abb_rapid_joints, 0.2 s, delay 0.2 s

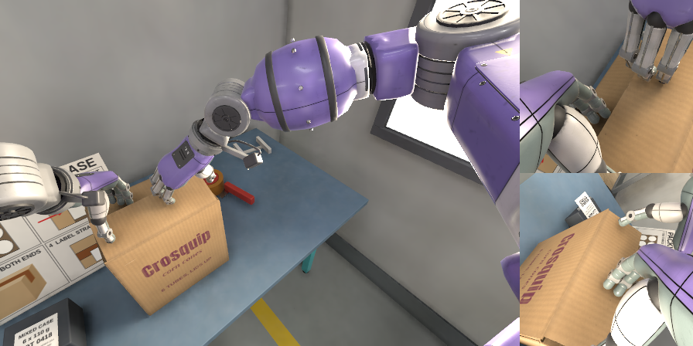R joints 120 38 -114 102 96 -34 -44, 521 -54 307, 43 -8 -90, -9 99 -13, 75, tips 15 2 124, 22 92 125, 4 92 125, -13 93 121. L joints 124 40 -121 112 56 -46 70, 513 90 297, 0 0 -100, -94 34 0, 74, tips 15 -2 124, 22 -89 126, 4 -91 126, -12 -92 122. Torso joints 491. Base. Head -25 42. Camera 129 -35 676, 67 -31 -67, -42 -91 0
T_ROB_R: MoveAbsJ [119.9,38.1,-114.4,101.9,96.1,-34.4,-44.2], vmax, fine, tool0;
T_ROB_R: g_MoveTo 74.7;
T_ROB_R: Set_thumb [15.0,2.2,124.1];
T_ROB_R: Set_index [21.9,92.1,125.1];
T_ROB_R: Set_middle [3.9,91.8,125.2];
T_ROB_R: Set_ring [-12.9,92.5,121.5];
T_ROB_L: MoveAbsJ [124.2,39.8,-121.4,111.6,56.5,-46.0,69.6], vmax, fine, tool0;
T_ROB_L: g_MoveTo 73.6;
T_ROB_L: Set_thumb [14.6,-1.7,124.2];
T_ROB_L: Set_index [21.8,-89.2,126.0];
T_ROB_L: Set_middle [4.0,-91.3,125.7];
T_ROB_L: Set_ring [-12.0,-92.4,121.6];
Set_torso [491.1];
Set_base [0.0,0.0,0.0];
Set_head [-24.9,41.9];

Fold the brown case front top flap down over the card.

T_ROB_R: MoveAbsJ [127.0,41.8,-110.0,101.4,106.7,-43.8,-50.8], vmax, fine, tool0;
T_ROB_R: g_MoveTo 74.4;
T_ROB_R: Set_thumb [15.0,1.7,124.1];
T_ROB_R: Set_index [20.8,91.1,125.4];
T_ROB_R: Set_middle [3.8,91.3,125.3];
T_ROB_R: Set_ring [-12.9,92.4,121.5];
T_ROB_L: MoveAbsJ [135.1,44.3,-120.1,113.7,71.9,-49.2,58.5], vmax, fine, tool0;
T_ROB_L: g_MoveTo 74.1;
T_ROB_L: Set_thumb [14.8,-1.7,124.2];
T_ROB_L: Set_index [20.7,-89.9,125.1];
T_ROB_L: Set_middle [4.2,-91.9,125.2];
T_ROB_L: Set_ring [-12.1,-92.3,121.6];
Set_base [0.2,-0.1,0.0];
